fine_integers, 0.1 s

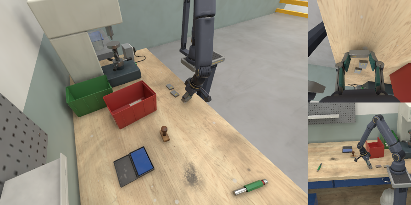R 319 207 36, -1 -35 -94, 97 23 -9, 49. Camera 710 666 596, -26 -65 -71, -90 44 -7
31939,20658,3633,17740,22901,-4233,4944

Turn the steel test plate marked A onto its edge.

32077,20456,3932,17850,24525,-3281,3964
